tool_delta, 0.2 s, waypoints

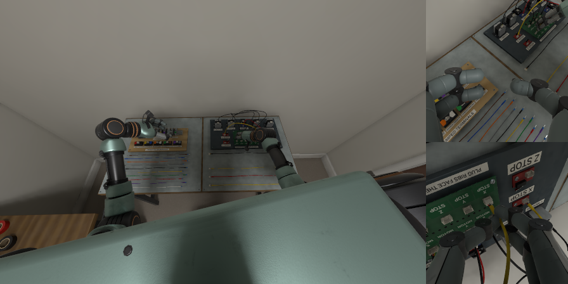R 162 750 479, -38 80 47, -89 -45 6, 0, tips 0 -3 145, 12 5 148, -12 0 146. L -211 543 393, 55 67 50, 68 0 -74, 29, tips 0 24 130, 12 -23 130, -12 -23 130. Base. Camera 812, 0 86 51, 100 0 0

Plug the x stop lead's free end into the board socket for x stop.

R506494508500501499500t500520488i500478489m500483491 L500499501500500499501t500500500i500500500m500500500 B500500500
